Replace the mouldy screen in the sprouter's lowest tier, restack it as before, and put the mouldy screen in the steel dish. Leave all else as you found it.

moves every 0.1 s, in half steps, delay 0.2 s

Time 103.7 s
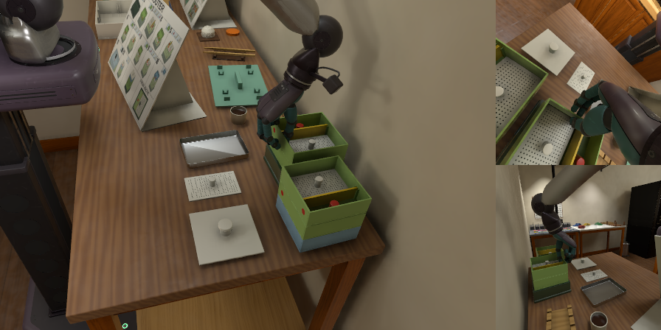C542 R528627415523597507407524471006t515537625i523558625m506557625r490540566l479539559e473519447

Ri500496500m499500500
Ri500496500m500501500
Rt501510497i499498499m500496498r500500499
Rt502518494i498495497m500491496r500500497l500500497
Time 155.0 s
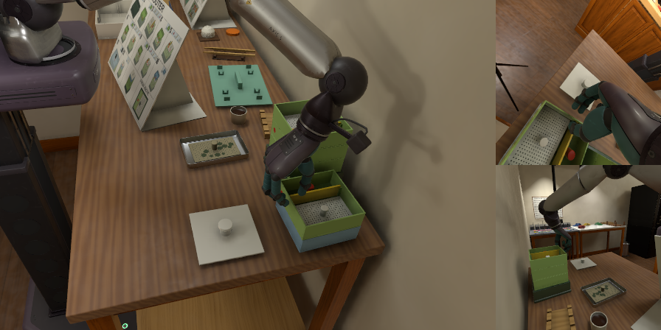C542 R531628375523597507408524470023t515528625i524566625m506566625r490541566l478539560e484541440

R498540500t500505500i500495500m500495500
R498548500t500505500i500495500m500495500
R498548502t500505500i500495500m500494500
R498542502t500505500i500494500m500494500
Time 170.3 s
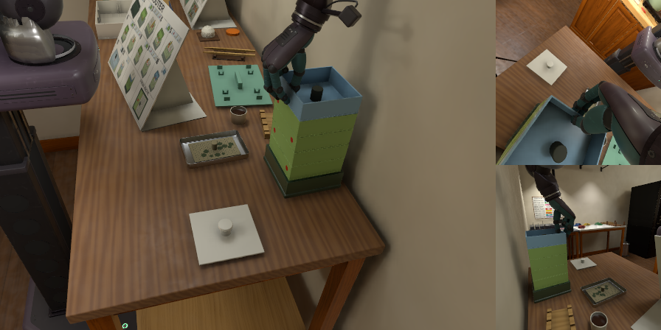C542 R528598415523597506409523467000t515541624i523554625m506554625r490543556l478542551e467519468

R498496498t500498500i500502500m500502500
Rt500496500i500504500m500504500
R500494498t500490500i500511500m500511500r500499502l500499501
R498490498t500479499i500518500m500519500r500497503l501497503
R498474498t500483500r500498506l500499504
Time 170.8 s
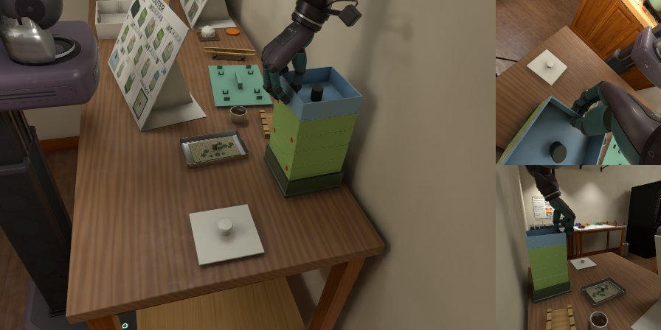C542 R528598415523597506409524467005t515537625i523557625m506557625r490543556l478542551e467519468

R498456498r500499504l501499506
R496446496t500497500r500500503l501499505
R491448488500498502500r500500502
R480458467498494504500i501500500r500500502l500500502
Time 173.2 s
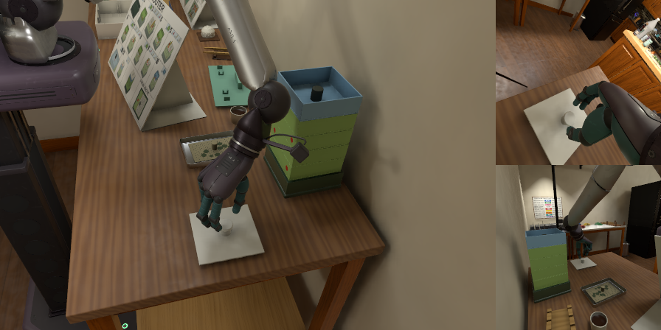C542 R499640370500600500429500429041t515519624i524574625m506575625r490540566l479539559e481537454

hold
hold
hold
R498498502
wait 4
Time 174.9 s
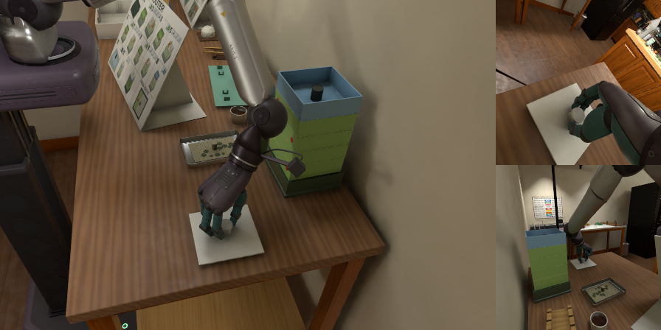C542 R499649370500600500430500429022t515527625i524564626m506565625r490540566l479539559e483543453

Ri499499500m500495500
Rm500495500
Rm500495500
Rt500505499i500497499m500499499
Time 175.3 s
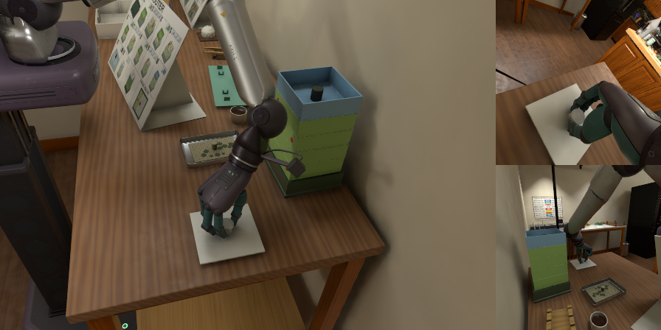C542 R499649370500600500430500429020t515524625i524559626m506559625r490540566l479539559e483543453

Rt501510498i500494498m500498498r500500498l500500498
R498496500t501511498r500500497l501500497
R498478500m500496498
R498454500500498500500t500510498i499495499m500495498r500500497l501501497
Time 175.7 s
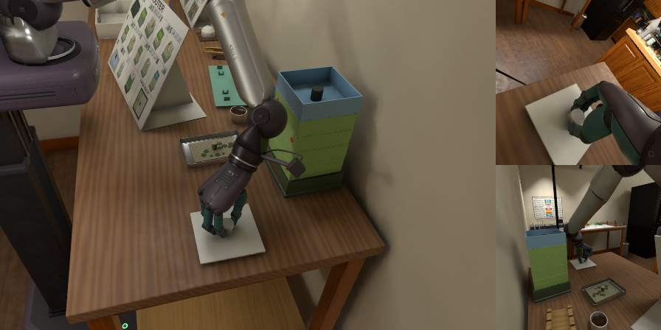C542 R499649370500600500430500429017t515526624i524558625m506558625r490540565l479539558e483543453

R500424500500486500500t500511497i498493498m499494497r500500497
R504402502500472500500l500500498
R510388506498458500500t501512497i498492497r500500497l500500498
R516382509498450500500t502514497i499491497m500493497l500500498
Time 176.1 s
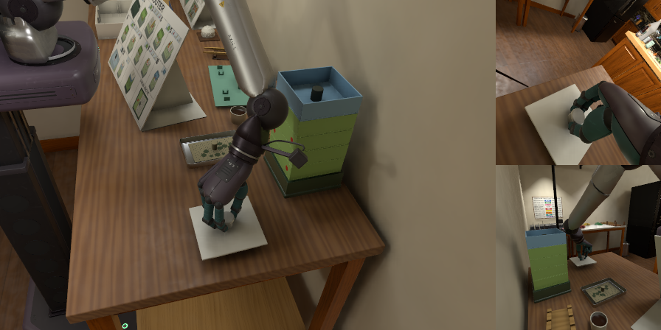C542 R499642370500600500432500427015t515528624i524558625m506558625r490540561l479540555e482539454

R523380513498448500500t502515496r500501497l500501498
R527382519498446500500i498491497l500501498
R531382523498446500500t502515496
R533384526498446500500r499501499l500501499
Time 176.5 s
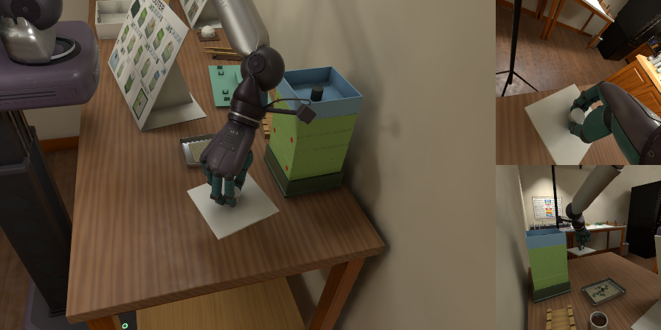C542 R502624371500600499453499412015t515528624i524558625m506557625r490540558l479540553e474525459

R535384528498448500500
R535386530500448500500
R538386532500446500500r500501499
R540388536500446500500
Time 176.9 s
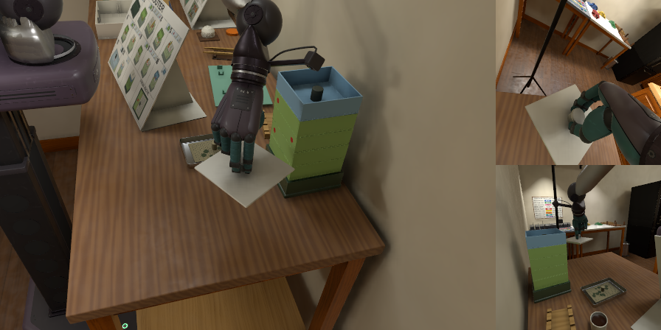C542 R507607375500600498479498402015t515528624i523558625m506557625r490541557l478541551e464512463

R544394544498446498500
R550400552498446498500
R557414563498446498500
R564430575498448500500
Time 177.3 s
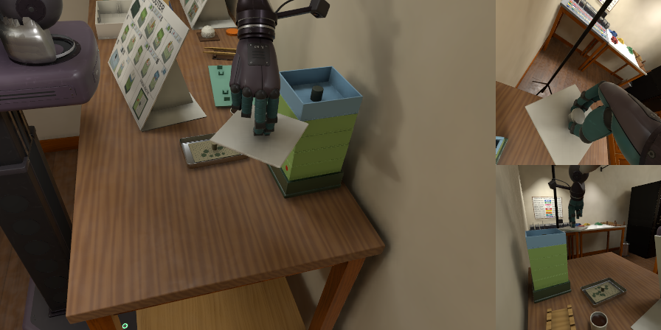C542 R514590381501600498508498400015t515528624i523558625m506557625r490542556l478542551e451500463

R568454585498448500500
R570476593498448500500
R570496595500446500500
R569508597500446500500
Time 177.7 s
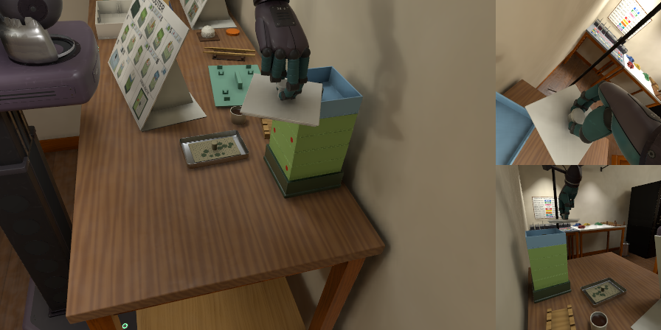C542 R524580393501600497535497406015t515528624i523558625m506557625r490542556l478542551e443494462

R566516595500448498500
R564520591500450498500
R556518580500456498500i498490496r500501499
R543516562500466500500
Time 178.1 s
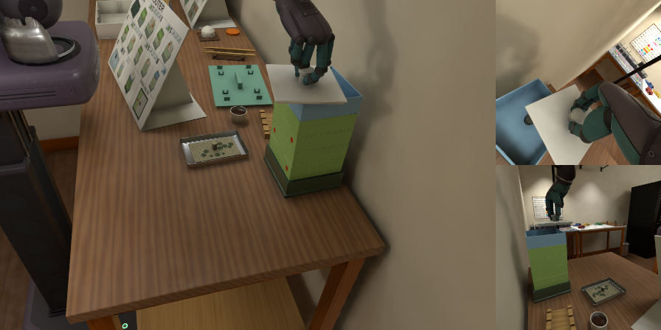C542 R535581407502600497560497420015t515528624i523558625m506557625r490542556l478542551e441493462

R528508537500478498500
R513504517
hold
hold
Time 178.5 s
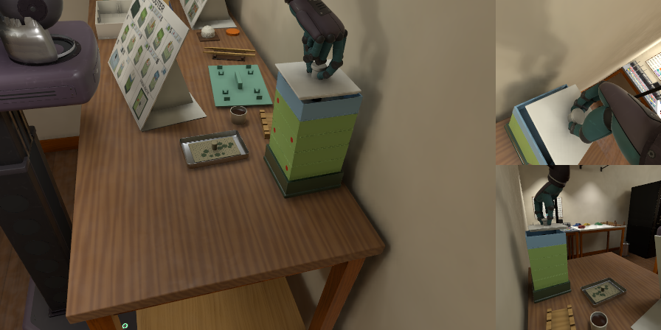C542 R542584417503600497573496432015t515528624i523558625m506557625r490543556l478542551e443493461

R498498500
hold
R500498500500500502500
R506496506504500508500
R513496511507500512500
R513500511507498512500
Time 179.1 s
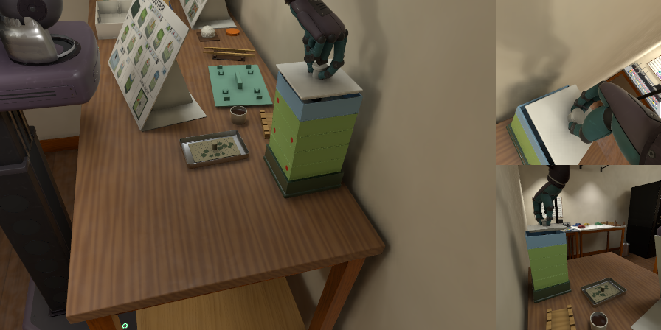C542 R542584417503600497574496433015t515528624i523558625m506557625r490543556l478542551e443493461

R506504506
R502508502
R498510498502500500500
R500510498
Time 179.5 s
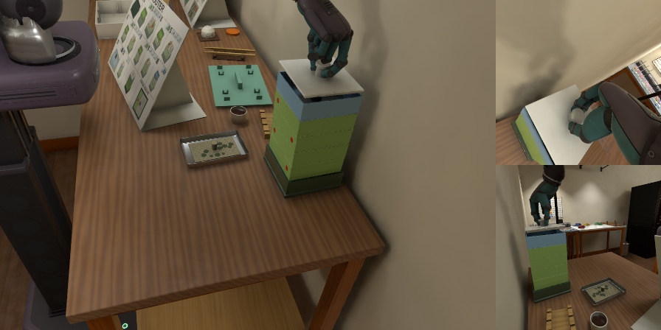C542 R544584419498600500574502433015t515528624i523558625m506557625r490543556l478542551e445494459

R502508498500500496500
R500510498498500494500
R496510498496500490500
R494510500494500490500
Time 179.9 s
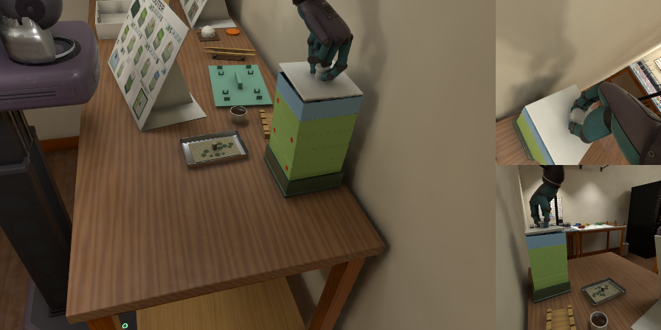C542 R544586419498600501574502433015t515528624i523558625m506557625r490543556l478542551e446495459

R494508502494500492500
R496504502494500494500
hold
hold
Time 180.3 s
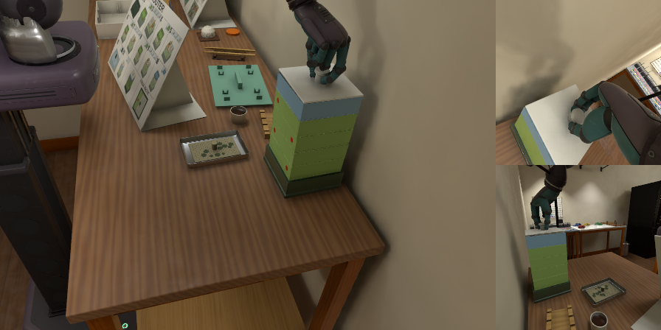C542 R544588419502600498575497433015t515528624i523558625m506557625r490543556l478542551e446495462

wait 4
R496500496
hold
hold
Rt501515496i499490496m500494498
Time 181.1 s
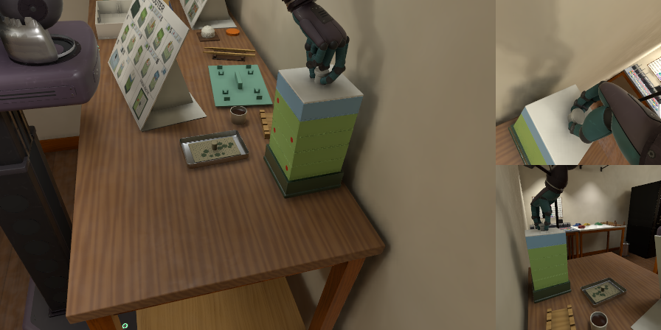C542 R544588419504600496574495433015t515528624i523558625m506557625r490543556l478542551e446496463

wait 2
Rt500508498i499495498m500497498
Rt499500500i499500500m499500500
R498498498t500498500i499502500m500502500
R498496498t500496500i500504500m500504500
R498494498t500490500i501514500m500515500r500499502l500499502
R498490498t500488500i500517500m500518500r500497503l500499504
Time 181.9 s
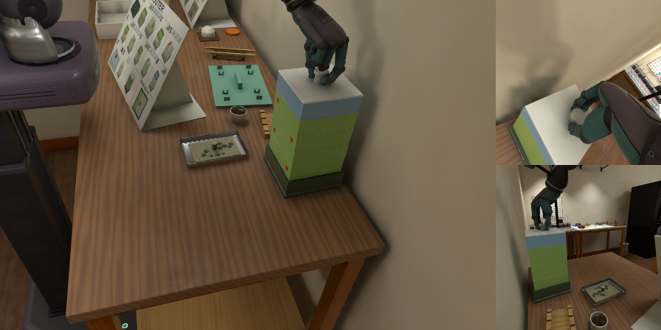C542 R544588419503600496574495433018t515526624i523560625m506559625r490543556l478542551e446496463

R498476498t500495500i500512500m500513500r500498506l500499503
R496456500m500505500r500499504l501499505
R486430501
R468410503r500501504l501499504
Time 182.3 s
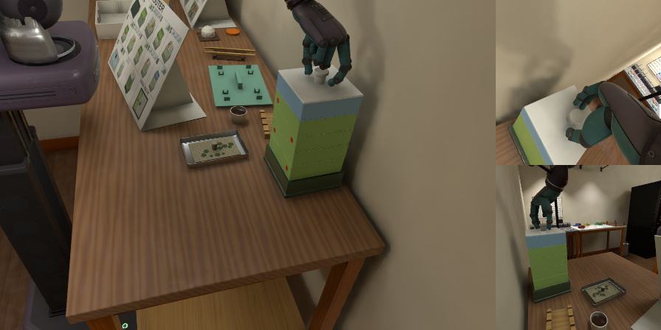C542 R544586419503600496574495433044t515516624i524575625m506576625r490540560l478540555e445495463

R436414507l500500502
R404428510r500500502
R380448514r500500502l500500501
R376462514r500499501
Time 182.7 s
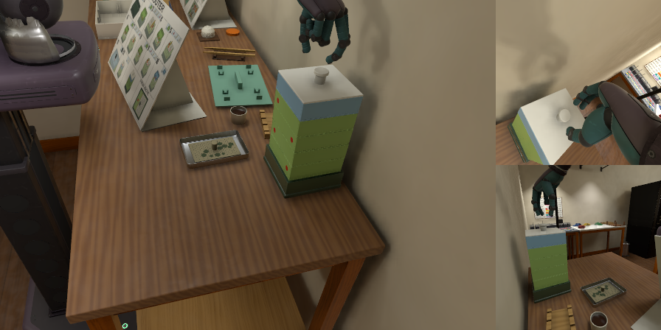C542 R539574420504600496574495433043t515518624i524575625m506576625r490541564l479539559e437490461

R392474513
R418484508
R448492504
hold
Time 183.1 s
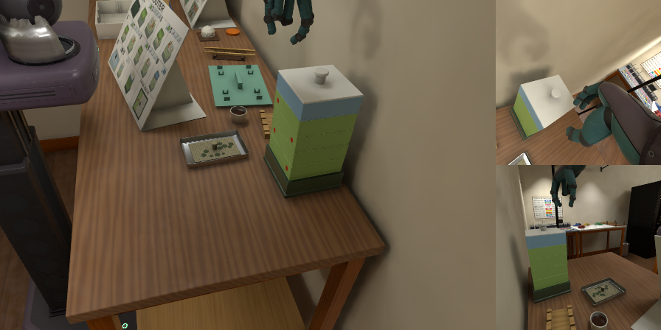C542 R521568422504600496574494433043t515518624i524575625m506576625r490540566l479539560e419483457

hold
hold
hold
hold
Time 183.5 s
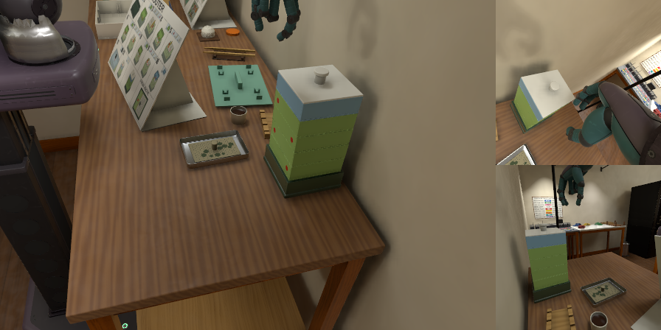C542 R517567423504600496574495433043t515518624i524575625m506576625r490540566l479539560e412481454

hold
hold
hold
hold
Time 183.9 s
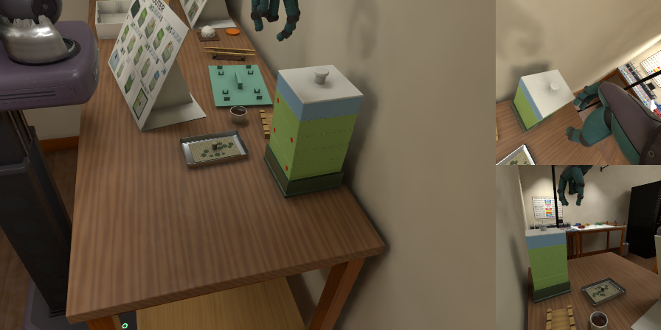C542 R517567423504600496574495433043t515518624i524575625m506576625r490540566l479539560e412481454

hold
hold
hold
hold
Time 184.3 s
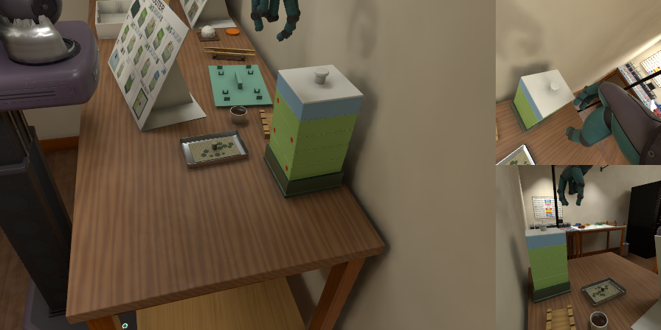C542 R517567423504600496574495433043t515518624i524575625m506576625r490540566l479539560e412481454

done
